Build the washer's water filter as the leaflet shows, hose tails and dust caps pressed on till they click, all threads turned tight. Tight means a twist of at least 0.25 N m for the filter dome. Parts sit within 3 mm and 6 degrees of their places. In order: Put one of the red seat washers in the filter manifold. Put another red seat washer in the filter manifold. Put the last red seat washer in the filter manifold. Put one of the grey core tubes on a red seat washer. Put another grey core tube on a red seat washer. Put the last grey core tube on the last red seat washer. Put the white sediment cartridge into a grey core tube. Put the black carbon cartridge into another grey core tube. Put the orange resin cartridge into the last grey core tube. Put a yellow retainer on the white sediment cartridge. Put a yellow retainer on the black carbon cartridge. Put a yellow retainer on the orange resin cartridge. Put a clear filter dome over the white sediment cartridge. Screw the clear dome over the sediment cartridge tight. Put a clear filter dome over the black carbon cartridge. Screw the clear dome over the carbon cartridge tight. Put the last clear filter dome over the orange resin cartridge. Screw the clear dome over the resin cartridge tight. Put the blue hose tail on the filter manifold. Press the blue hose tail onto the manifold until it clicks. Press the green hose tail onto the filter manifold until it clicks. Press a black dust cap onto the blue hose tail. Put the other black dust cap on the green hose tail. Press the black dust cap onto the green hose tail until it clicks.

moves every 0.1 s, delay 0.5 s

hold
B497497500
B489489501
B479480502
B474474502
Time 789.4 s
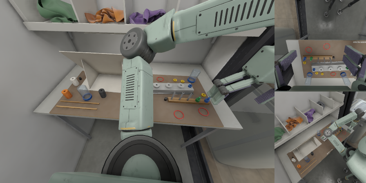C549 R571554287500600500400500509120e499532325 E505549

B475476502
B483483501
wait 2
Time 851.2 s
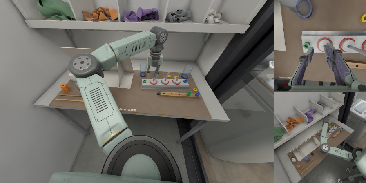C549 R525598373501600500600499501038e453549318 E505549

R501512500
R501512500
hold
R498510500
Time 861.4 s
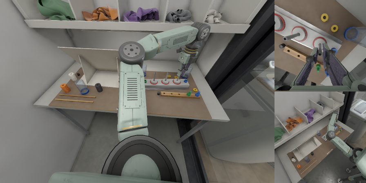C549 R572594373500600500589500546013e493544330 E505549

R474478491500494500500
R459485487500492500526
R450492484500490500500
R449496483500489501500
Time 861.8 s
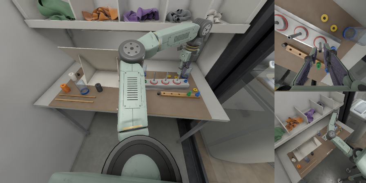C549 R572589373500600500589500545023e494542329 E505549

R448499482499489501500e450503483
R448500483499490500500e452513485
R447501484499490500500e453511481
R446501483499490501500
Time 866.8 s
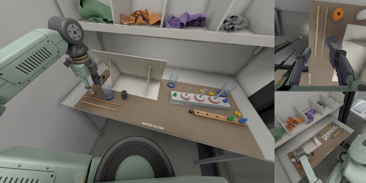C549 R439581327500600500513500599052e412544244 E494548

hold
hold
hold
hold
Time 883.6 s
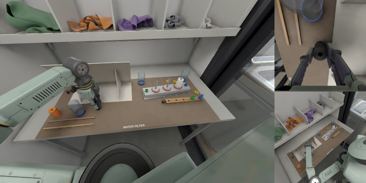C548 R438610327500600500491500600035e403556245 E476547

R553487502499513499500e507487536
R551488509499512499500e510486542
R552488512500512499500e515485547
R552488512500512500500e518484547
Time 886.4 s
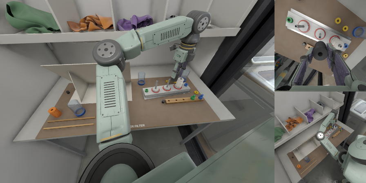C548 R556579358500600500582500558035e475538324 E476547

R489504514
R490507512
R494510507
R498513502
R500520500
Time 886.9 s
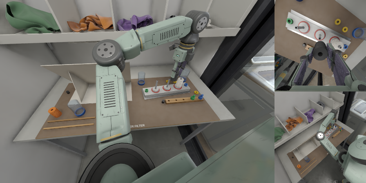C548 R555579360500600500581500558035e475538324 E476547

R501527500
R501530500
R500529500
R500523499
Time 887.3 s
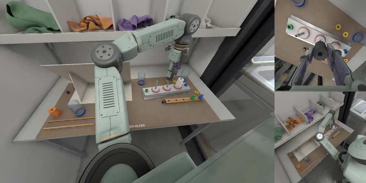C548 R552582364500600500582500558035e473540324 E476547

R500515499
R500508500
hold
hold
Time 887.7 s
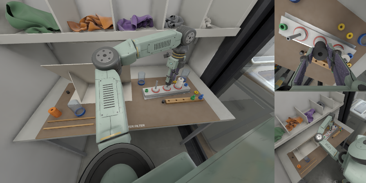C548 R552593364500600500582500558035e471544326 E476547

hold
R500501500500500500515
hold
hold
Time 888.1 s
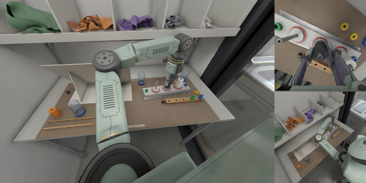C547 R552599363500600500582500558035e470547327 E476547

hold
R500499500
hold
hold
hold
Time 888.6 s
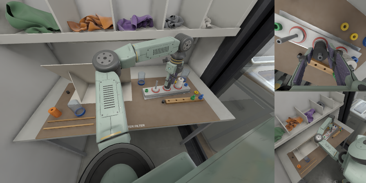C548 R552599363500600500581500558044e470547326 E476547

R500491501e501499500
R500482500e502495499
R499472499e503489497
R496466497
R483466489
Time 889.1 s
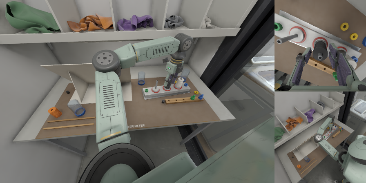C548 R552599363500600500582500558051e470547326 E476547

R470473480
R460481474
R456486471500500501500
R455489471500500501500
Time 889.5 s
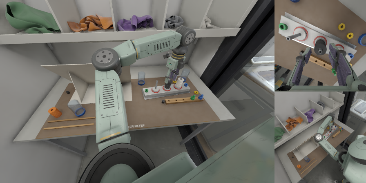C548 R552590363500600500582500558051e471545326 E476547

R454490472e457500474
R453490472500500501500e458503473
R453491473
R453492475
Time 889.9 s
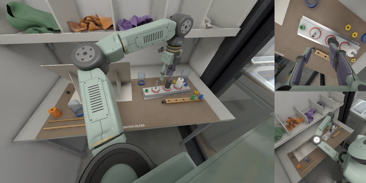C548 R538580354500600501581500558051e460539320 E476547

R452494477
R450497478e464513466
R449499480e465509458
R448502482e469503452
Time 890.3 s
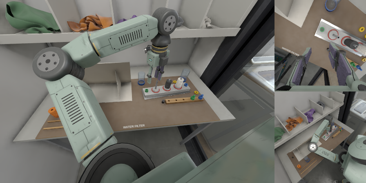C548 R518575342500600502581499558051e441538308 E476547

R447503483e472501447
R447505485499500500500e476503447
R447506486e481502446
R447507487e485503448
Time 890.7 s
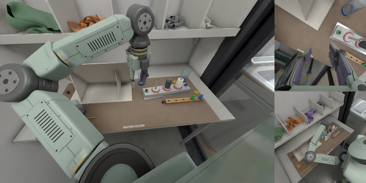C548 R497573333499600502582499558051e424541293 E476547

R448507488499500500500e490502452
R447507489e493503454
R447507489e498499456
R448506490e500499461
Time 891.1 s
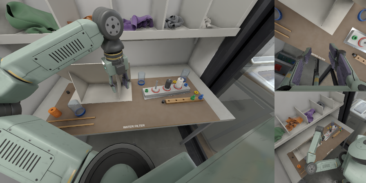C548 R475574326500600501582499558051e412542272 E476547

R446506490e500503466
R447507490e503499469
R447507491e504499474
R447507492499500501500
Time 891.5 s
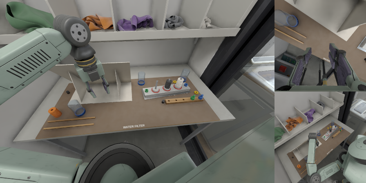C548 R452577321501600501582499558051e407544250 E476547

R448509494e501503486
R448511496e503497488
R448513497e501501493
R448517499e497510499
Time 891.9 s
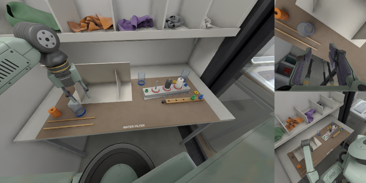C548 R429580316501600500581499558051e407545234 E476547

R450521502
R457523504
R465523505
R477518505
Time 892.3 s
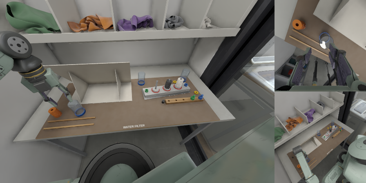C548 R406584314501600499582500558051e407545227 E476547

R486512504
R494506503
hold
R500501501
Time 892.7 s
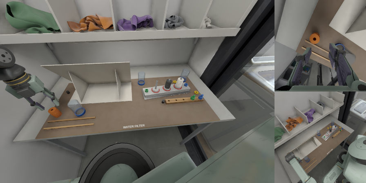C548 R386593314501600499581500558051e406550228 E476547

hold
hold
hold
R501507500
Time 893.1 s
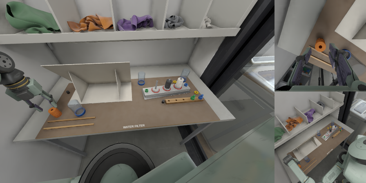C548 R381598315500600499582500558051e404554230 E476547

R500515500
R500521500
R500523500
R500520500
R500514500500501500481
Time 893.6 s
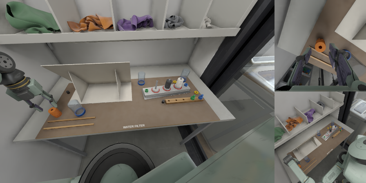C548 R380598315500600500582500558051e404554230 E476547

R500507500
R500502500
R500500500501499500500
hold
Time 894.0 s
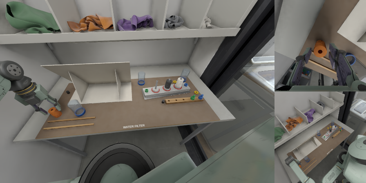C548 R381607315500600499582500558051e404557229 E476547

hold
R500500500
R500500500500500500496
hold
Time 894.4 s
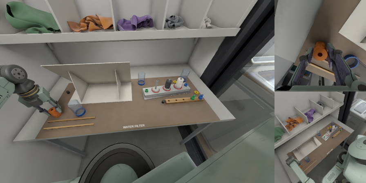C548 R381610315500600500582500557036e403559229 E476547

hold
R501492499
R504482498
R512469496
R522461493499500500500
R530458491
R534460491
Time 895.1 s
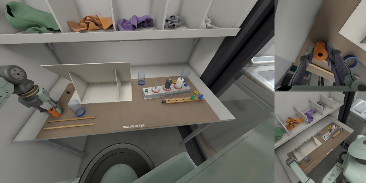C548 R381610315500600500581500558035e403559228 E476547

R538464493
R542467496
R546473500
R549478504
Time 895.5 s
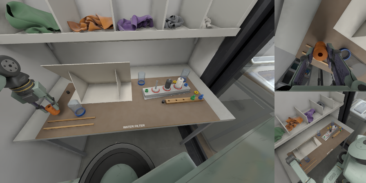C548 R386598314499600500582500558035e405553227 E476547

R551483509
R552486512e503486516
R553490513e498495523
R552493513e495501528
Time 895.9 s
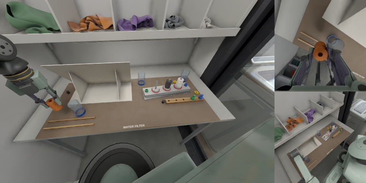C548 R402582311499600500582501558035e409544223 E476547

R552494514e499495529
R552495515
R552496516
R551497516e503495539
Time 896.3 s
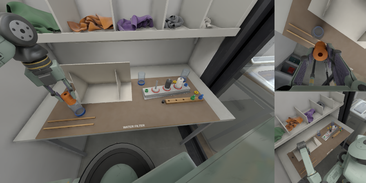C548 R423574314499600500582501558035e411536228 E476547

R552498517e503500545
R550500518e505503549
R551500519e510500550
R551501520e513503553
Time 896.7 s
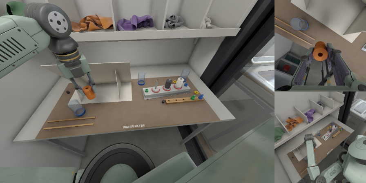C548 R446571319499600499581501558035e412533240 E476547

R549501520e517502550
R549502520e520506552
R549503520e524503547
R550505520e528505547
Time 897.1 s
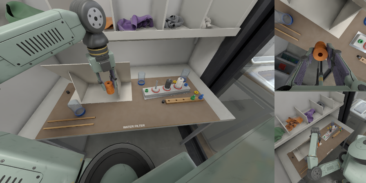C548 R468570326499600499581501558035e414531258 E476547

R550506520e531507546
R550507521e534504541
R549509521e536498534
R547509520e536505534
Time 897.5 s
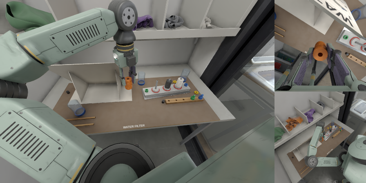C548 R490571335499600499581501558035e422532281 E476547

R543509519e534514533
R537509517e531512526
R526507513
R516503508
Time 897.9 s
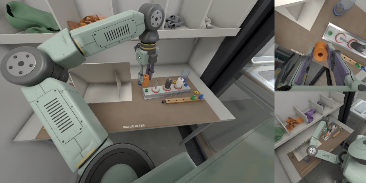C548 R512573344499600499582501558035e436533301 E476547

R507502504
hold
hold
hold
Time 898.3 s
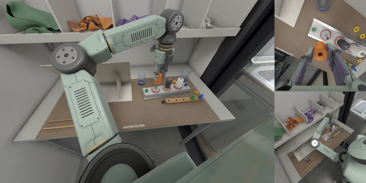C548 R531577352499600499581501558035e452537315 E476547

hold
R495500506
R491501512
R490504514
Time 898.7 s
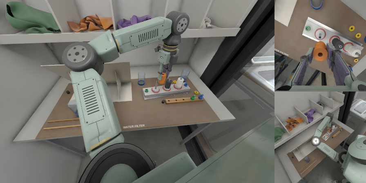C548 R535579354500600499581501558035e456537317 E476547

R491507512501500500500
R494510508
R497513502
R500520500
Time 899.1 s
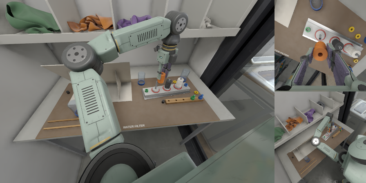C548 R534579356500600500581500558035e455537317 E476547

R500526500
R500531500
R500529500
R500523500
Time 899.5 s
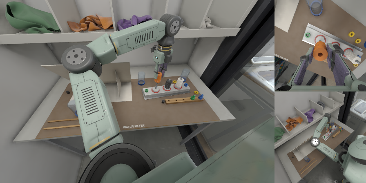C548 R531582360500600500582500558035e454539317 E476547

R501515499
R500508499
R500503500
hold
